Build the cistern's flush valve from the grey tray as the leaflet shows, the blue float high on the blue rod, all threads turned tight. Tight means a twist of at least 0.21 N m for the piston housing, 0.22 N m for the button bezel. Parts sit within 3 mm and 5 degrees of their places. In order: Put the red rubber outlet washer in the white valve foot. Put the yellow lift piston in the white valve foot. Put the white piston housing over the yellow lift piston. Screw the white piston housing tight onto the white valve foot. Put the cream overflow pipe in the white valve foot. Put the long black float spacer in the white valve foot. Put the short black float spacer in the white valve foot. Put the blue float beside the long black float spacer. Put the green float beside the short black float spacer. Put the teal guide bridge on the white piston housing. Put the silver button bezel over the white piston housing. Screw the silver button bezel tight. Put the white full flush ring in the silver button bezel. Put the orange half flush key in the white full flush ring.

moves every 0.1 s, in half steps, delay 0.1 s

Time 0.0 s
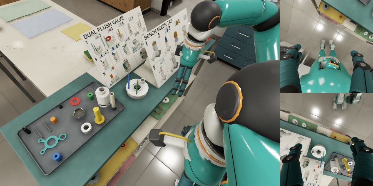C553 R545603347501600500473501404126t500425646i512574647m488574647e612555377 L526580265500600501526499596126t500575645i512426647m488426647e526541193

hold
B501500497
B502502491
B504504481
B506505471
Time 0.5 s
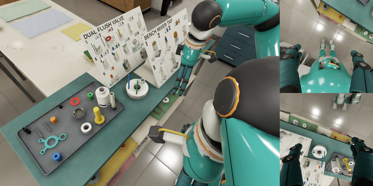C553 R547603349501600500470501404126t500425646i512574647m488574647e615555376 L526580267500600501529499596126t500575645i512426647m488426647e523541195

B509506461
B511508453
B512509445
B514510438
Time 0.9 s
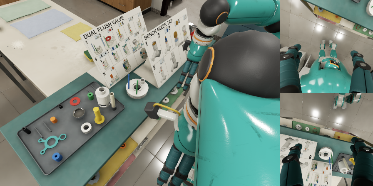C553 R556603356501600500458500409126t500425646i512574647m488574647e627555374 L523580278500600501542499591126t500575645i512426647m488426647e511541207

B516511433
B517512428
B517512423
B518512420
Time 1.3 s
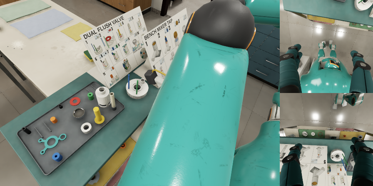C553 R571603364501600500439500420126t500425646i512574647m488574647e645555367 L523580295501600501560499580126t500575645i512426647m488426647e496541228

B519513418
B519513418
B519513419
B518512421
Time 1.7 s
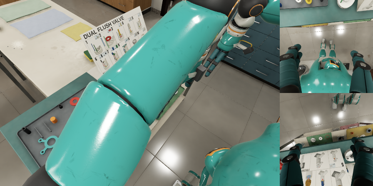C553 R591602370500600500422500438126t500425646i512574647m488574647e663555354 L528580314501600500578499563126t500575645i512426647m488426647e485541256

B517512424
B516511428
B515511433
B514510439
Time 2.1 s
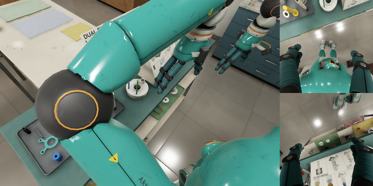C553 R610603370500600500410500456126t500425646i512574647m488574647e676555339 L536580330501600500590499545126t500575645i512426647m488426647e482541282

B512509447
B510507455
B508506463
B506505472
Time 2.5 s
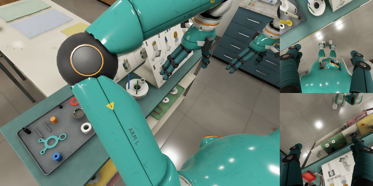C553 R621603368500600500405500469126t500425646i512574647m488574647e683555328 L542580339501600500595499531126t500575645i512426647m488426647e482541299

B504503482
B502501492
hold
hold
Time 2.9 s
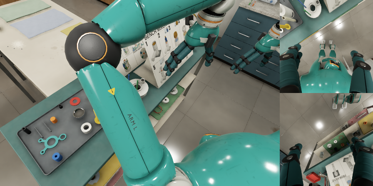C553 R624603368501600500404500472126t500425646i512574647m488574647e684555326 L544580341501600500596499528126t500575645i512426647m488426647e483541303

hold
hold
hold
hold
hold
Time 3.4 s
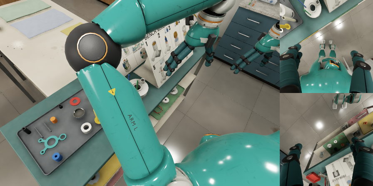C553 R624603368501600500404501472126t500425646i512574647m488574647e684555326 L544580341501600500596499528126t500575645i512426647m488426647e483541303

R500502500500502502500
R500508502499506506500
R501516506499512512500
R503526510498520518500
R501534512497528526500
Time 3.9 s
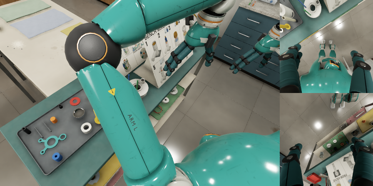C553 R624605369494600499403494478126t500425646i512574647m488574647e688558325 L544580341501600500596499528126t500575645i512426647m488426647e483541303

R499540512495534534500
R497546514492540539500
R494550516489546545500
R490550515485552549500
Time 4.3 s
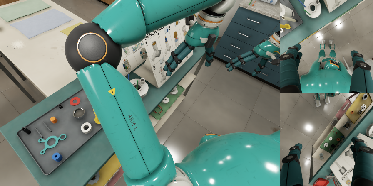C553 R623614371469595499405469506126t500425646i512574647m488574647e698571323 L544580341501600500596499528126t500575645i512426647m488426647e483541303

R487548513481554552500
R483544512476556556500e548598467
R481538512474556558500e542608464
R477532512470554559500e532610465
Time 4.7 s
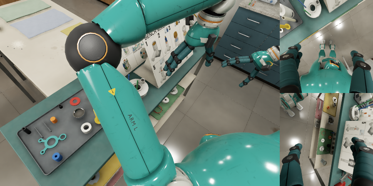C553 R618624374435576506435441548126t500425646i512574647m488574647e708591316 L544580341501600500596499528126t500575645i512426647m488426647e483541303

R479528510468550561500e522606460
R479520510466548559500e517600455
R483516508466544557500e506594458
R485508509466538553500e502586458
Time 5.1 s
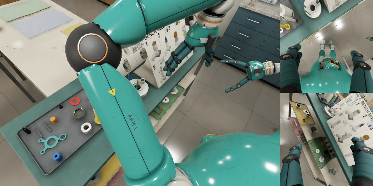C553 R613628377413545519486440579126t500425646i512574647m488574647e711612307 L544580341501600500596499528126t500575645i512426647m488426647e483541303

R489508507469532547500e496580463
R489502505474526542500e491566471
R494502503476522536500e491554473
R496500504483516528500
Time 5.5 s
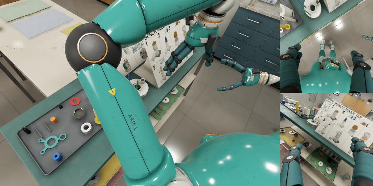C553 R610628378408520533523461589126t500425646i512574647m488574647e710627301 L544580341501600500596499528126t500575645i512426647m488426647e483541303

R498502502488510519500
R500500502495506510500
hold
R500500500500500500500
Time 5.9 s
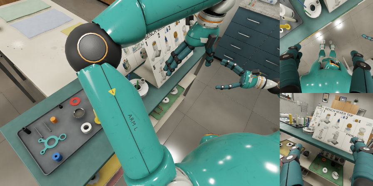C553 R609628379408512538533471590126t500425646i512574647m488574647e709630298 L544580341501600500596499528126t500575645i512426647m488426647e483541303

hold
hold
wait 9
R487502505t500507500i500494500m500494500 L480508502500498500500t500493500i500507500m500507500
R475504510498500500500t500512500i500488500m500488500 L455520506500496500500t500488500i500512500m500512500
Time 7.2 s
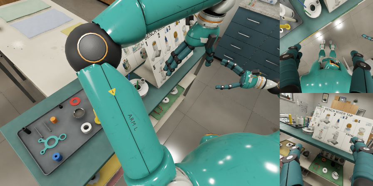C553 R609628379408512538533471590126t500427646i512572647m488572647e709630300 L543581341501600500596499529126t500573646i512428647m488428647e481541303

R461504512498502500500t500511500i500489500m500489500 L427532509500492500500t500489500i500511500m500511500
R450506515498502498500t500509499i500490499m500490499 L408540511500486500500t500491500i500511500m500511500
R438510518496502498500t500507500i500489500m500489500 L396546514500482500500t500493500i500511500m500511500e429534463
R430512519496504498500t500506500i500489500m500489500 L394548513500482500500t500494500i500511500m500511500e434534457
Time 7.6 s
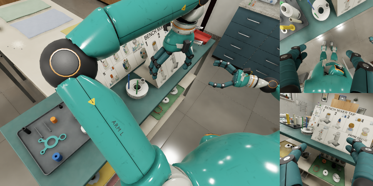C553 R598630382409514538534472590099t500440646i512557647m488557647e708623311 L524589343501600500593499538099t500560646i512443647m488443647e468548297

R438510514t500506500i500488500m500488500 L410542511500484500500t500494500i500511500m500511500
R451508507498502500500t500506500i500489500m500489500 L431534507500486500500t500494499i500511497m500511497
R457504504496502500500t500507500i500489500m500489500 L443526506500488500500t500493499i500511493m500511493
R459506504t500508500i500488500m500488500 L445526506500488502500t500492500i500512488m500512488
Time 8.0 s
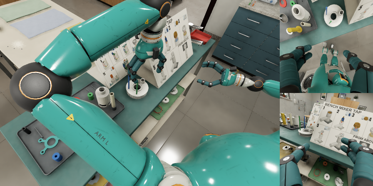C553 R586632384409515540535474590078t500448646i512543647m488543647e704609326 L508597344501600500588499547077t500552645i512458644m488458644e459554290

R461508504498502498500t500509500i500488500m500488500 L443528506500488502500t500491497i500505493m500505493
R460508502498504498500t500509500i500488500m500488500 L441528508500488500500t500491494i500503494m500504494
R460508502498504498500t500509500i500495500m500495500e471484543 L441528508500486500500t500491491i500501497m500501497
R452510499496502500500t500510500i500495500m500495500 L435532507500484500500
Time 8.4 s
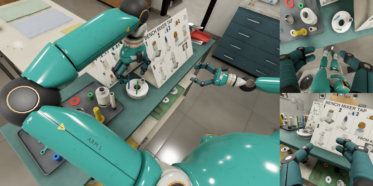C553 R577633385411516542537474589055t500458646i512531647m488531647e697601336 L495603346501600500583499556058t500540640i512465635m488466635e453559286

R436514494494502499500t500512500i500496500m500496500 L417542510500480500500t500496494e475522469
R423514488494504497500t500502499i500497499m500497499 L398554514500476500500t500497499i500501500m500501500e473526465
R419516482496506496500t500509498i500491498m500491498e428494571 L390558515500472500500t500497501i500504499m500504499e475530469
R422516476496504498500t500505500i500499500m500499500e423490569 L390560513500472500500t500501500i500499500m500499500e477530473
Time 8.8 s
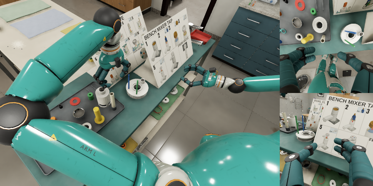C553 R562636382412519543539477589041t500467645i512526646m488526646e685602350 L475614348501600500572500569051t500535636i512467634m488467634e448565279

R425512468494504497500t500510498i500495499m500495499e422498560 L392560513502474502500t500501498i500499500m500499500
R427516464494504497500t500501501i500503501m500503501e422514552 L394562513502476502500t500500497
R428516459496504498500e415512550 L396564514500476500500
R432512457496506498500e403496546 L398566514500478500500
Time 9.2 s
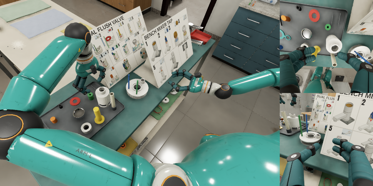C553 R547639375413521545541479589035t500473645i512525646m488525646e667603361 L451627350501600500558500582052t500536633i512466634m488466634e445571276

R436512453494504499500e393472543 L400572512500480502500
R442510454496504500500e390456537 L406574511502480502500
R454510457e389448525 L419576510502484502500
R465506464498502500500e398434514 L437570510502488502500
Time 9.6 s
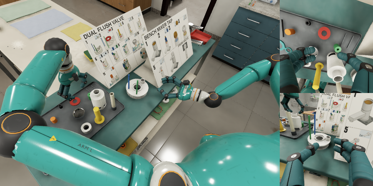C553 R535642365415523547544481588037t500472646i512527647m488527647e644596369 L431643352501600500546500589052t500535633i512466634m488466634e444576279

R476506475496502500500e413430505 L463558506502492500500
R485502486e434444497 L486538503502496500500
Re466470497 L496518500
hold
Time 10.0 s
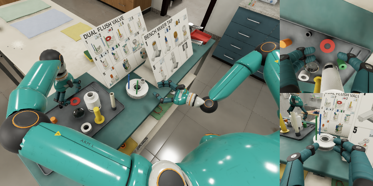C553 R531642362415524548545482588037t500472646i512527647m488527647e630585369 L426652352500600500542500591052t500535633i512466634m488466634e443580281

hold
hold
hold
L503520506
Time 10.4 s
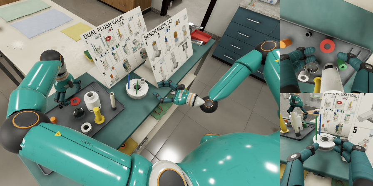C553 R532643362416524548545482588037t500472646i512527647m488527647e630584369 L426652352500600500542500591052t500535633i512466634m488466634e443580281

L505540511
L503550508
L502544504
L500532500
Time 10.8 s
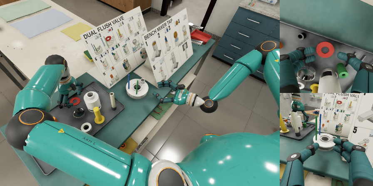C553 R532643362416524548545482588037t500472646i512527647m488527647e630584369 L427661354500600500542500591052t500535633i512466634m488466634e444584284

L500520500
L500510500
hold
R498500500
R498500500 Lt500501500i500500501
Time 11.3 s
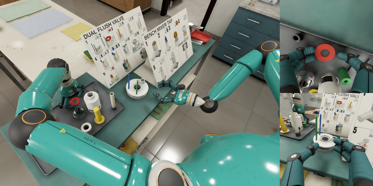C553 R532642361416524548545482588037t500472646i512527647m488527647e630584369 L427663354500600500542500591052t500535633i512465633m488466633e444584284

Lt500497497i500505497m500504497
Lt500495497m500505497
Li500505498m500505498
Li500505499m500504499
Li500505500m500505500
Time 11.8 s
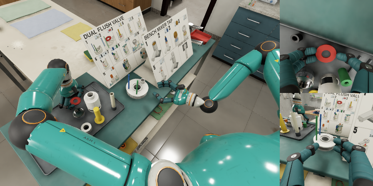C553 R532642362416524548545482588037t500472646i512527647m488527647e630584369 L427664354500600500542500591043t500531630i512470630m488471631e444585284

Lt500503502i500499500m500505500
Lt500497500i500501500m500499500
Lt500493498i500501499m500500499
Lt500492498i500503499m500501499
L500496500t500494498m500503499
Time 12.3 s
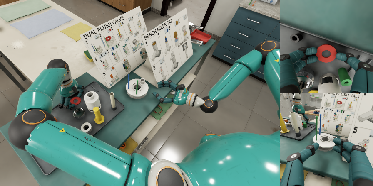C553 R532642362416524548545482588037t500472646i512527647m488527647e630584369 L427663354500600500543500591042t500530630i512471630m488471631e444585284

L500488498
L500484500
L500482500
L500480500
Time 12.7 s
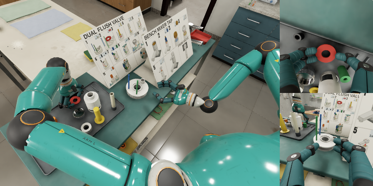C553 R532642362416524548545482588037t500472646i512527647m488527647e630584369 L427661354500600500542500591042t500530630i512471630m488471631e443583284

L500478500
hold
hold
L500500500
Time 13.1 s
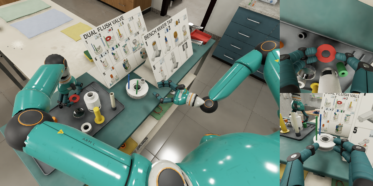C553 R532642362416524548545482588037t500472646i512527647m488527647e630584369 L427658354500600500542500591042t500530630i512471630m488471631e444583283

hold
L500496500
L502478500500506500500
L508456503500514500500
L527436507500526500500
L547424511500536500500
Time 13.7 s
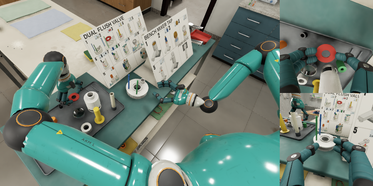C553 R532642362416524548545482588037t500472646i512527647m488527647e630584369 L428651354500600500549500587042t500530630i512471630m488471631e444580282

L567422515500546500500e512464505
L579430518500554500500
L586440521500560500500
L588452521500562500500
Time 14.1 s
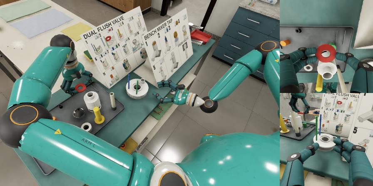C553 R532642362416524548545482588037t500472646i512527647m488527647e630584369 L443636358500600501577499564042t500530630i512471630m488471631e446573284

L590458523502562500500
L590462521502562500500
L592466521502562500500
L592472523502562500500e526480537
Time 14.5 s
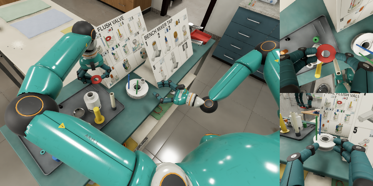C553 R532642362416524548545482588037t500472646i512527647m488527647e630584369 L462626363500600502597500523042t500530630i512471630m488471631e450571290

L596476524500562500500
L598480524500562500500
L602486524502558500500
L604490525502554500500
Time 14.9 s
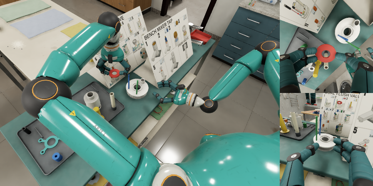C553 R532642362416524548545482588037t500472646i512527647m488527647e630584369 L483622369501600502597500477042t500530630i512471630m488471631e457568300

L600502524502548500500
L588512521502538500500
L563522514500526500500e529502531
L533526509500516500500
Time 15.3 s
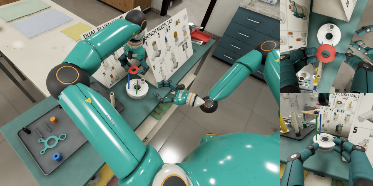C553 R532642362416524548545482588037t500472646i512527647m488527647e630584369 L503622374501600504585501447042t500530630i512471630m488471631e465568309

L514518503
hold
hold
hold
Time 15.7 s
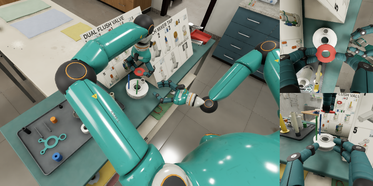C553 R532642362416524548545482588037t500472646i512527647m488527647e630584369 L506626375501600503582501443042t500530630i512471630m488471631e466569310

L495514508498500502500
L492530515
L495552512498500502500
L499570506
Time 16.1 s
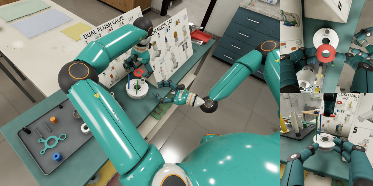C553 R532642362416524548545482588037t500472646i512527647m488527647e630584369 L505632377500600502582501443042t500530630i512471630m488471631e466572312

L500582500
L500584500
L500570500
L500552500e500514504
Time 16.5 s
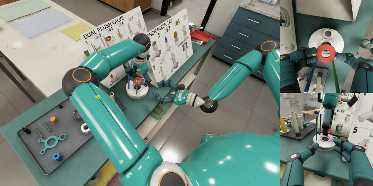C553 R532642362416524548545482588037t500472646i512527647m488527647e630584369 L505649377500600502582501443042t500530630i512471630m488471631e465579314

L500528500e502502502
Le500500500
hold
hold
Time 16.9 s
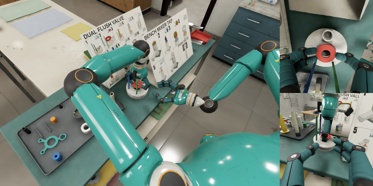C553 R532642362416524548545482588037t500472646i512527647m488527647e630585369 L505652377500600502582501443042t500530630i512471630m488471631e465580315

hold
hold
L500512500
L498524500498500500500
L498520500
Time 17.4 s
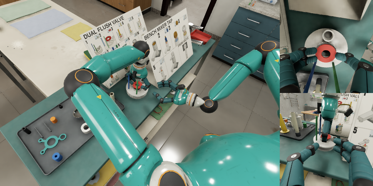C553 R532642362416524548545482588037t500472646i512527647m488527647e630584369 L505655377500600501582501443042t500530630i512471630m488471631e465581315

hold
hold
Lt500496498i500502500m500503499
Lt500499500i500501500m500501500
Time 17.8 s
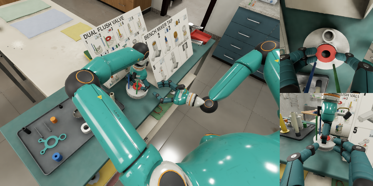C553 R532642362416524548545482588037t500472646i512527647m488527647e630584369 L505655377500600501582501443042t500530630i512471631m488471631e465582315

Lt500501500i500499500m500499500
Lt500502500i500498500m500498500
Lt500504501i500496502m500496502
Lt500505502i500496503m500495503
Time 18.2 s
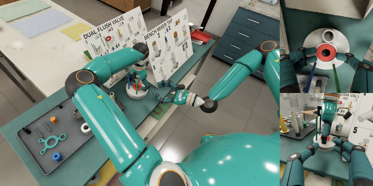C553 R532642362416524548545482588037t500472646i512527647m488527647e630584369 L505655377500600501582501443045t500531630i512469631m488470631e465581315

Li500496503
Lt500503502i500496503m500496503
L498502500t500501501i500499500m500496503
L498490500m500495503
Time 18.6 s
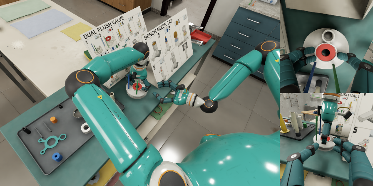C553 R532642361416524548545482588037t500472646i512527647m488527647e630584369 L505655377500600501582501443051t500535632i512465634m488468633e465581315

L498478500i500501499
L500470500m500499500
L500474500m500501499
L500484500m500502499
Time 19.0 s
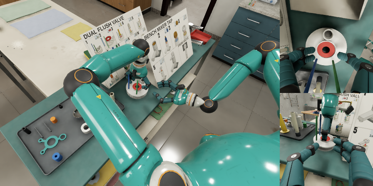C553 R532642361416524548545482588037t500472646i512527647m488527647e630584369 L505650377500600501582501443053t500535633i512466633m488465634e465579314

hold
Lm500501499
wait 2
Lt500505505i500495505m500495505
Lt500514511i500483512m500482512
Lt500528513i500474513m500474513
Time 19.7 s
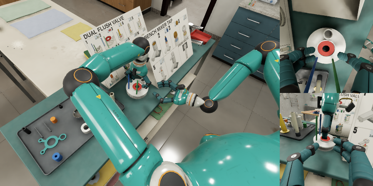C553 R532642362416524548545482588037t500472646i512527647m488527647e630584369 L505649377500600501582501443058t500538635i512463636m488463636e465579314

Lt500530508i500471508m500471508
Lt500521503i500482503m500482503
Lt500513499i500489500m500490500
Li500494499m500494499
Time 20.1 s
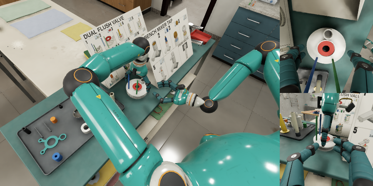C553 R532642362416524548545482588037t500472646i512527647m488527647e630584369 L505649377500600501582501443122t500571646i512431647m488431647e465579314

hold
hold
L500478500t500495500i500504500m500504500
L500454500t500487500i500512500m500512500
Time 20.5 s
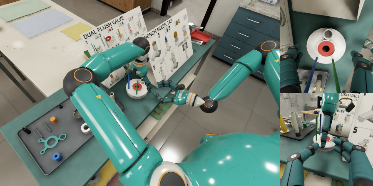C553 R532642362416524548545482588037t500472646i512527647m488527647e630585369 L505649377500600501582501443126t500575645i512427646m488427646e465578314

L500424500t500488500i500512500m500512500
L500404500t500490500i500511500m500511500
L502400500t500493500i500511500m500511500
L498412498500498500500t500495500i500512500m500512500
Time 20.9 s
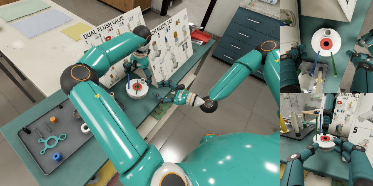C553 R532642362416524548545482588037t500472646i512527647m488527647e630584369 L505631377500600502582501443102t500560646i512441647m488441647e467571312

L487432487498488500500t500495500i500511500m500511500e498466480
L473450473498474500500t500494500i500512500m500512500
L456470453500458500500t500492500i500512500m500512500
L442484438500446500500t500491500i500512500m500512500
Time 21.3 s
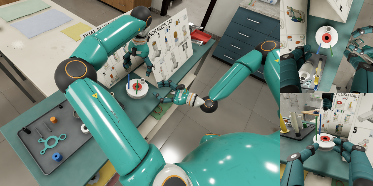C553 R532642362416524548545482588037t500472646i512527647m488527647e630584369 L501618373500600501589500454080t500554646i512456647m488456647e463565306

L436492433500438500500t500491500i500512500m500512500
L440498436498432500500t500491500i500512500m500512500
L444504438498430498500t500491500i500505500m500505500
L444508440498430498500t500489500i500505500m500505500e463500430
